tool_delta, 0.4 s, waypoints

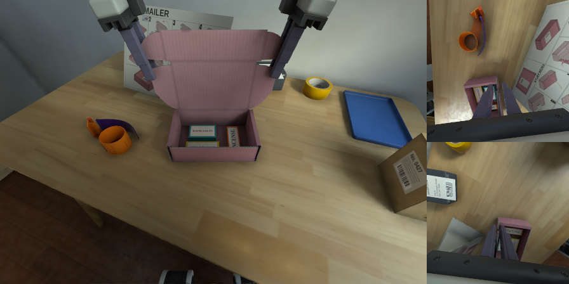R 159 229 434, -17 99 0, 1 0 -100, 12. L -162 231 433, 17 99 0, -1 0 100, 25. Base. Head 0 50. Camera 425, 0 77 64, 100 0 0

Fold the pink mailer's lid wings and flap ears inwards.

R490501502500500529499 L491499501500499471487
